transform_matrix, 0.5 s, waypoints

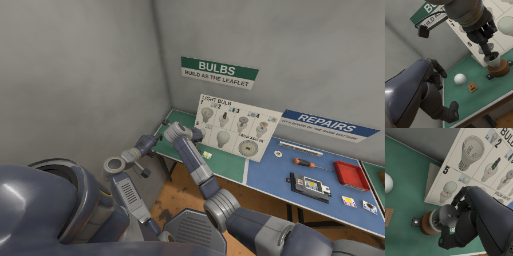R 488 103 100, 0 -1 -100, 87 -49 0, 30, tips 16 16 107, 16 79 108, 6 44 69, -10 41 61, -22 41 55. L 398 260 139, 46 -11 -88, -86 21 -47, 37, tips 15 -11 113, 15 -82 114, 6 -43 74, -10 -40 66, -21 -39 60. Base. Camera 107 18 704, 61 14 -78, 22 -98 0
right matrix: 0.493 0.870 0.002 0.488 0.870 -0.493 -0.006 0.103 -0.005 0.005 -1.000 0.100; gripper: 0.030; thumb: 0.016 0.016 0.107; index: 0.016 0.079 0.108; middle: 0.006 0.044 0.069; ring: -0.010 0.041 0.061; little: -0.022 0.041 0.055
left matrix: -0.241 -0.857 0.455 0.398 -0.971 0.214 -0.110 0.260 -0.003 -0.468 -0.884 0.139; gripper: 0.037; thumb: 0.015 -0.011 0.113; index: 0.015 -0.082 0.114; middle: 0.006 -0.043 0.074; ring: -0.010 -0.040 0.066; little: -0.021 -0.039 0.060
base: 0.000 0.000 0.000

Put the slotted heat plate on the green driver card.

right matrix: 0.501 0.865 0.030 0.486 0.866 -0.500 -0.018 0.104 -0.001 0.035 -0.999 0.084; gripper: 0.027; thumb: 0.016 0.018 0.107; index: 0.016 0.076 0.108
left matrix: -0.241 -0.857 0.455 0.398 -0.971 0.215 -0.109 0.260 -0.004 -0.468 -0.884 0.138; gripper: 0.038; index: 0.015 -0.083 0.115; middle: 0.006 -0.043 0.073
